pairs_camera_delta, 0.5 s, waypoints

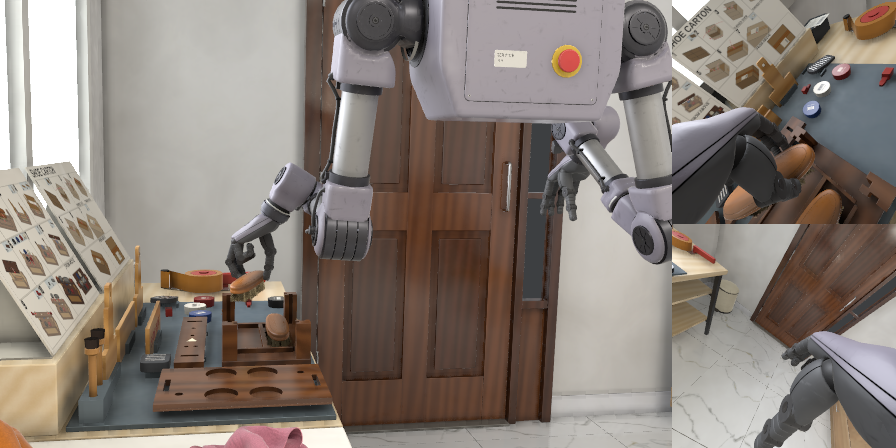R 504 -25 1543, -2 99 12, -16 -12 98, 96, tips 15 -12 123, 26 105 124, 5 106 125, -16 106 122, -40 102 103. L -181 111 1502, 5 100 7, 98 -3 -19, 37, tips 15 -19 124, 23 -70 125, 5 -72 125, -12 -42 56, -28 -39 51. Base. Camera 438, 2 -99 -12

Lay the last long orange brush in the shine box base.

R: position x=+0 y=+0 z=+0 thumb thumb_x=+0 thumb_y=+0 thumb_z=+0 | L: position x=-12 y=+69 z=-27 rotation rx=-0.7 ry=-19.7 rz=-2.1 grip=-15 thumb thumb_x=+3 thumb_y=-31 thumb_z=-9 index index_x=-1 index_y=+15 index_z=-4 middle middle_x=+0 middle_y=+16 middle_z=-6 ring ring_x=+0 ring_y=+0 ring_z=+0 little little_x=+0 little_y=+0 little_z=+1
